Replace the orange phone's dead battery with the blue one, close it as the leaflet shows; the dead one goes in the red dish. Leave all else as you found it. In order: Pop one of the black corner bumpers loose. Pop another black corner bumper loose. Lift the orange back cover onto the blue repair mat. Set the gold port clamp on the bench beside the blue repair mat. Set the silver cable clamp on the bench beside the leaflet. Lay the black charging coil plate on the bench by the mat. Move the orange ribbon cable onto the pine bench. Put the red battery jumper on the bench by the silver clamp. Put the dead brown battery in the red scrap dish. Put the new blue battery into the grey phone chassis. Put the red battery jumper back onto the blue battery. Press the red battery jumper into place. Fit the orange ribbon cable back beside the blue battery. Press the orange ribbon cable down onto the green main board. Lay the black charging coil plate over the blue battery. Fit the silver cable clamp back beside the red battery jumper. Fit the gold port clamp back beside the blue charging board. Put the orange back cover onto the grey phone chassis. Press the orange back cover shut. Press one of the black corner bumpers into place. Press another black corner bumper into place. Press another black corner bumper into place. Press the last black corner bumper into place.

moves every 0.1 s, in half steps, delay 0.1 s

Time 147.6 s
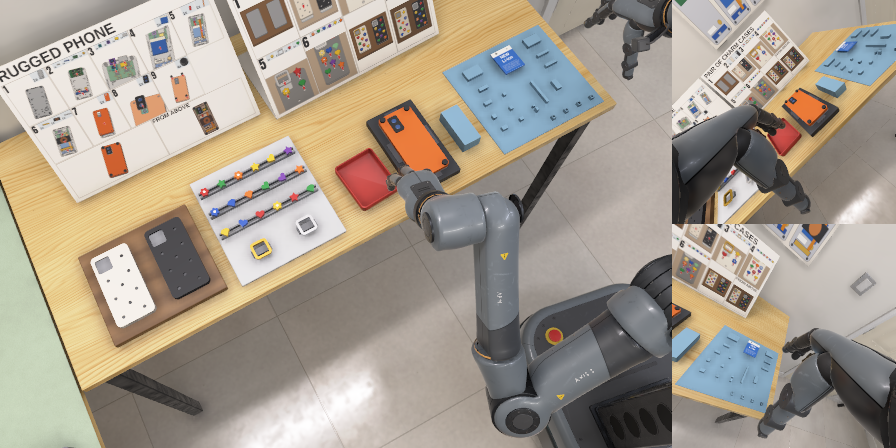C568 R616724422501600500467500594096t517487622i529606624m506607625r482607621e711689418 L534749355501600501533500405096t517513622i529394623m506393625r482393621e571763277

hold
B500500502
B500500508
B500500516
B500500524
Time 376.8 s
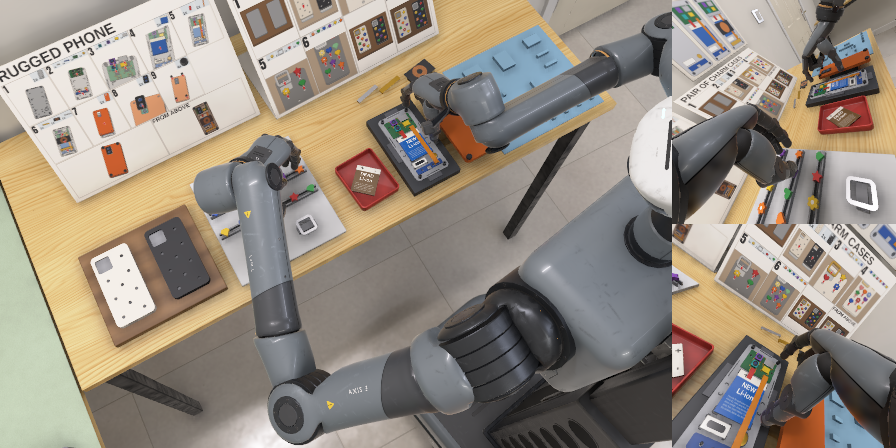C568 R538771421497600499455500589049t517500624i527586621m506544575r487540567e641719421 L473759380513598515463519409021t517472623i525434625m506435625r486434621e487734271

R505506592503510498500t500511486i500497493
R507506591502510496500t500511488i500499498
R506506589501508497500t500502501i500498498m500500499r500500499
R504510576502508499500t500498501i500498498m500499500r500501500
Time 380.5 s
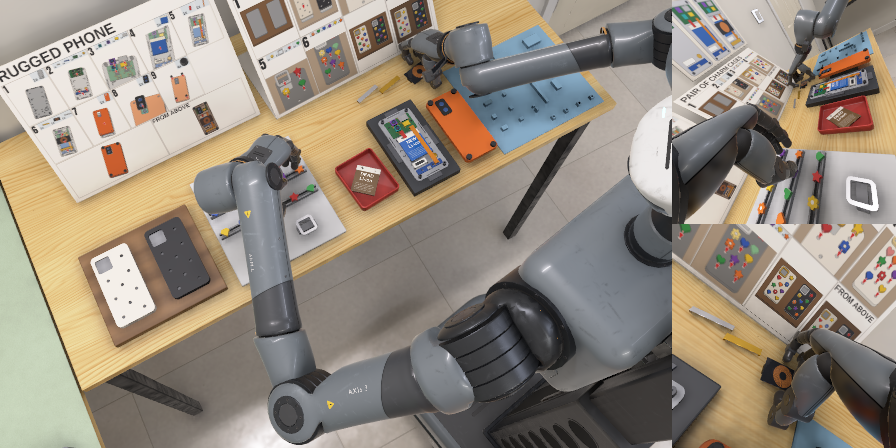C568 R540786454499600499447501585027t517516608i527576609m506544575r487540567e642717421 L473759380513598515463519409021t517472623i525434625m506435625r486434621e487734271

hold
R503500501t500505500i500495500
hold
Ri500495500
Rt500503500i500495500
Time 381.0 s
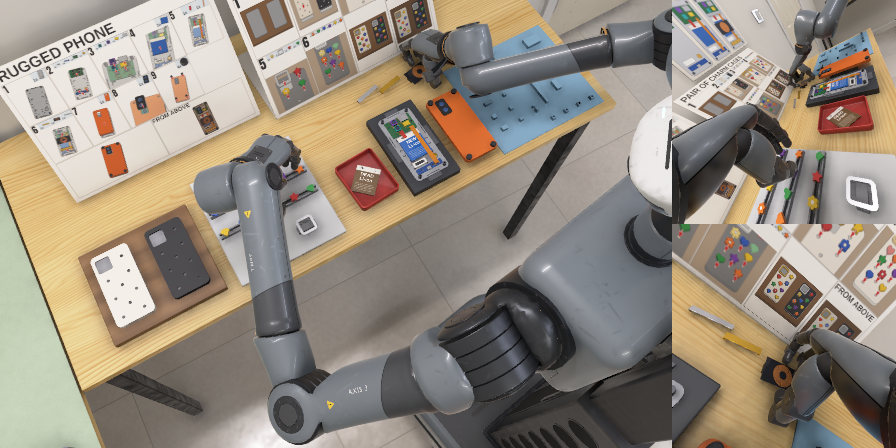C568 R540786454499600499447500585021t517520608i526572609m506544575r487540567e643717421 L473759380513598515463519409021t517472623i525434625m506435625r486434621e487734271

Ri500495500
Rt500502500i500495500
Rt500499500i500499500
Rt500502499i500498499m500500498r500500498
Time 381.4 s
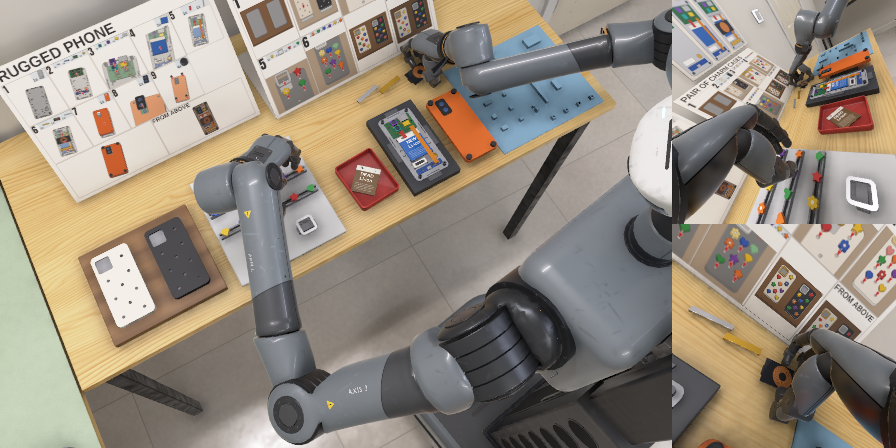C568 R540785454499600499447500585019t517521608i526568609m506544575r487540567e643717421 L473759380513598515463519409021t517472623i525434625m506435625r486434621e487734271

Rm500500497r500500497
Rt501505499i500496499m500500497r500500497
Rm500500497r500500497
R500502500i500496499m500500497
Rr500501498
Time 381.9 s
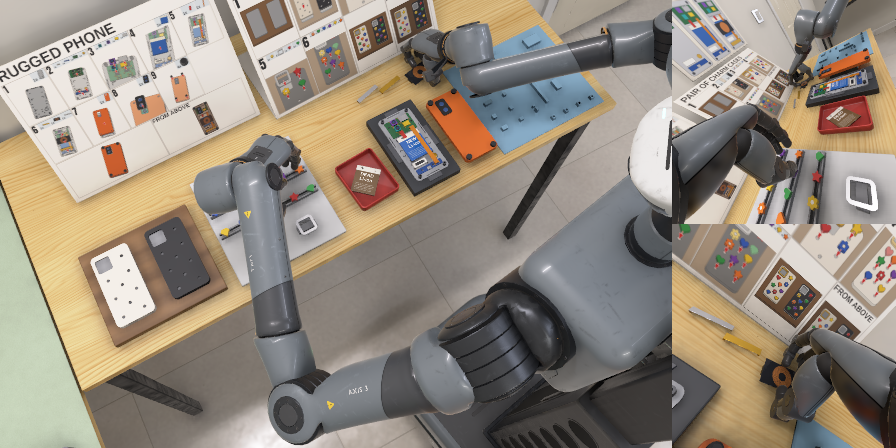C568 R540785454499600499447500585016t517523607i526567608m506544571r487540563e643717421 L473759380513598515463519409021t517472623i525434625m506435625r486434621e487734271

Rt500503499
hold
hold
R500488500
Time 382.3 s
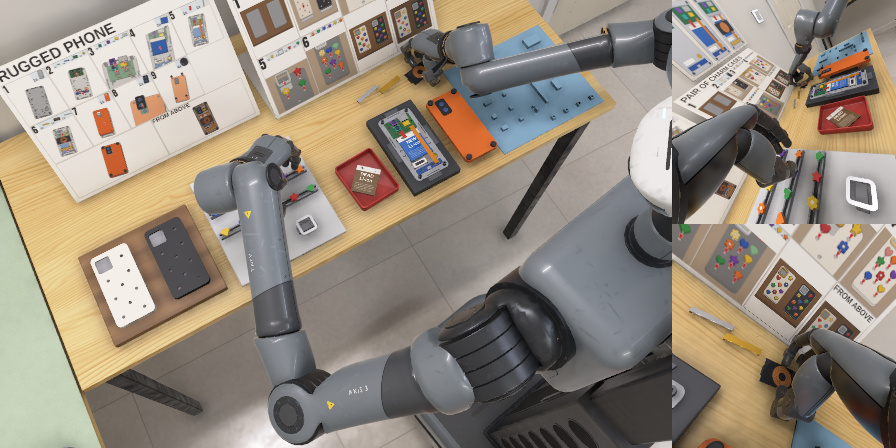C568 R540785454499600499447500585015t517524608i526567609m506544569r487541561e643717421 L474759380513598515463519409021t517472623i525434625m506435625r486434621e487734271

R500472500e504482507
R498462501501498502500e507476507
R499462498
R499466491499502503500
